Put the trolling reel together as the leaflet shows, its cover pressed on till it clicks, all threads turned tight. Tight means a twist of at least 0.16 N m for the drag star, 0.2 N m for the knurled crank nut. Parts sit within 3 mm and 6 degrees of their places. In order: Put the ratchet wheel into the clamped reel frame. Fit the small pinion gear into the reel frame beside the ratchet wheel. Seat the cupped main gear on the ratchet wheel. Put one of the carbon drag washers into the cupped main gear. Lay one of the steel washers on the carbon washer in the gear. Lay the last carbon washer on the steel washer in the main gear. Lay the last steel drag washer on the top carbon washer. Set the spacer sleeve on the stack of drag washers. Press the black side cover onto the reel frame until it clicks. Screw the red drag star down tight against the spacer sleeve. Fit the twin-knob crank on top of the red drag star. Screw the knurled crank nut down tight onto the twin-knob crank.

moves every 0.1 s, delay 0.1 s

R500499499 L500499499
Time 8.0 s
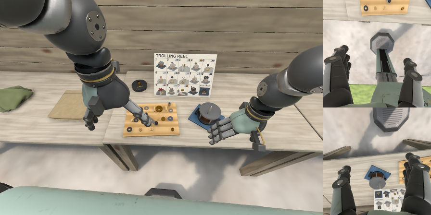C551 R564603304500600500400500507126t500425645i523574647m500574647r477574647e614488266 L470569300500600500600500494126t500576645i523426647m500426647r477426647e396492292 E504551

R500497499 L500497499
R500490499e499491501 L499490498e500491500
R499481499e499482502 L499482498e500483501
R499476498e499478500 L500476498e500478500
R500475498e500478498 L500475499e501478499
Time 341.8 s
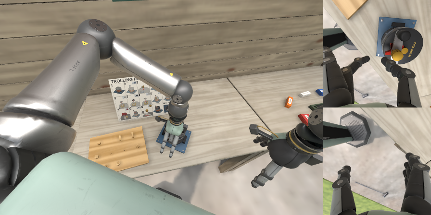C551 R580604283500600500557501582126t500425645i523574647m500574647r477574647e631505236 L513645327499600500540500592027t500519643i523398630m500475646r477397629e454535344 E520551

L483500507t500508502
L486499512
L491499516t500503500
L498499518t500502500
L505500516
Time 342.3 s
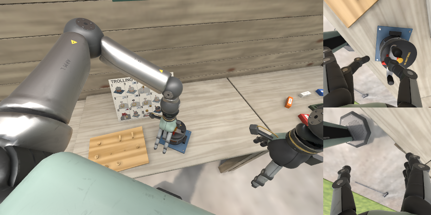C551 R580604283500600499557501582126t500425645i523574647m500574647r477574647e631505236 L507645333500600499540501592035t500527645i523398630m500475646r477397629e446534344 E520551

L511500511
L515499505
L515499499
L514499493
L512499489
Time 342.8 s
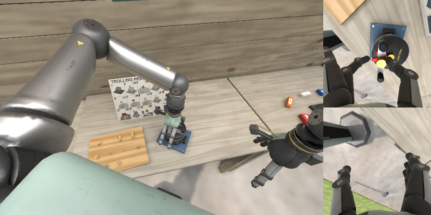C551 R580604283500600499557501582126t500425645i523574647m500574647r477574647e631505235 L513645337499600500540501592038t500530645i523398630m500475646r477397629e451535344 E520551

L509499486
L505500484t500495499e509500499
L501500483t500493499e507499499
L496499482
L491499483t500492498
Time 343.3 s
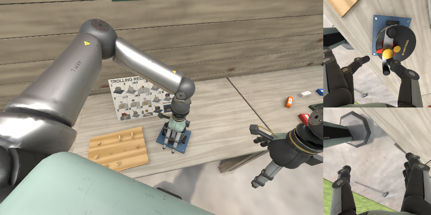C551 R580604283499600499557501582126t500425645i523574647m500574647r477574647e630505235 L517645331500600500540500592040t500532646i523398630m500475646r477397629e455535343 E520551

L485500487t500492498
L482500492
L481500500t500501500
L482499507t500503501
L486499513
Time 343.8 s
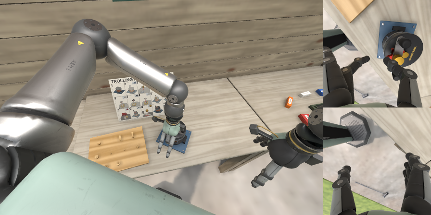C551 R580604283500600499557501582126t500425645i523574647m500574647r477574647e631505236 L509645327500600500540500592032t500524644i523398630m500475646r477397629e451535344 E520551

L492499516
L499500517
L505500516t500501500
L511499511
L514499505
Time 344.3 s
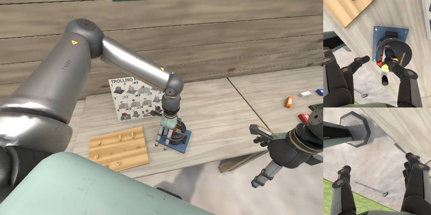C551 R580604283500600499557501582126t500425645i523574647m500574647r477574647e631505236 L508645336500600499540501592035t500527645i523398630m500475646r477397629e446535344 E520551

L515499499
L513499494e514499499
L508499494
hold
Lt500496500
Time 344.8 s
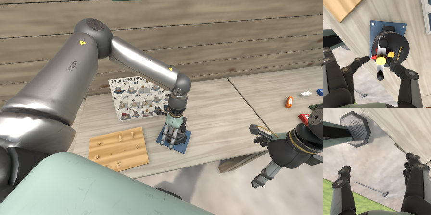C551 R580604283500600499557501582126t500425645i523574647m500574647r477574647e630505235 L514645336499600500540501592039t500531645i523398630m500475646r477397629e452535343 E520551

hold
L499500498t500495499
L501500502t500494499
L502499504500494500500t500498499i500499499m500502500
L502499503500480500500t500496499m500504500r500501501
